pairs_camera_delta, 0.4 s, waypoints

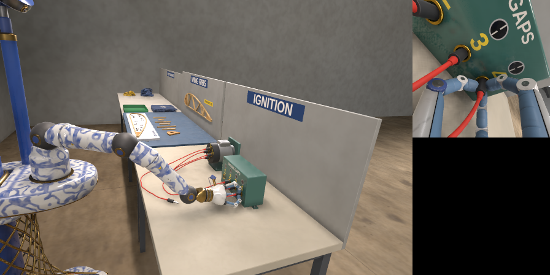R 153 263 1122, 91 10 41, 42 -19 -89, 11, tips 0 -14 132, 14 8 132, -8 6 131. Base. Camera 625, 7 -95 -30

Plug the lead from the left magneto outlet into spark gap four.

position x=-9 y=+1 z=-3 rotation rx=-0.1 ry=+0.0 rz=+0.4 grip=+15 thumb thumb_x=+0 thumb_y=-9 thumb_z=+1 index index_x=+6 index_y=+3 index_z=+0 middle middle_x=-12 middle_y=+5 middle_z=+2 | base forward=+1 left=+0 turn_left=+0.0
